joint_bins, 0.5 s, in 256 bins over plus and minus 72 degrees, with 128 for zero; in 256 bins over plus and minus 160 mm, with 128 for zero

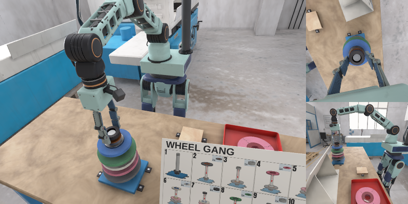R joints -2 52 9 50 -8 79 95, 681 61 244, 0 0 -100, 100 7 0, 61. Torso joints 440. Base. Camera 1015 385 662, -73 -34 -59, -36 93 -9

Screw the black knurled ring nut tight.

135 128 146 130 114 128 23 113 128 128 128 128
